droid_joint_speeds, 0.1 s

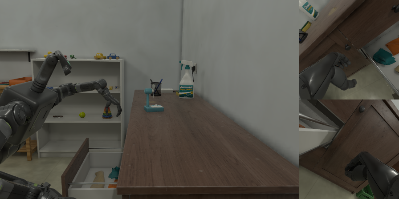R joints 41 75 -82 123 -55 -61 122, 436 -307 413, 48 0 -88, 88 0 48, 0, tips 15 40 125, 21 52 126, 4 51 126, -12 51 122, -28 53 109. L joints 127 92 -86 122 81 -74 31, 504 403 694, -11 0 -99, -99 0 11, 52, tips 15 -14 124, 21 -81 125, 4 -81 125, -13 -81 122, -27 -83 109. Torso joints 16. Base. Camera 706 -1235 1108, 3 98 -18, 100 -3 1

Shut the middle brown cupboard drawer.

[-0.52, -0.26, -0.19, -0.31, -1.00, -0.77, 0.41, 1.00, 0.004, 0.053, -0.019, -0.005, -0.033, -0.008, 0.000, -0.012, -0.006, 0.000, 0.000, 0.000, 0.000, 0.000, 0.000, 0.02, 0.03, 0.06, -0.09, 0.08, -0.04, -0.13, 0.46, 0.000, 0.000, 0.000, 0.000, 0.000, 0.000, 0.000, 0.000, 0.000, 0.000, 0.000, 0.000, 0.000, 0.000, 0.000, 0.000, 0.000, 0.000, 0.00]
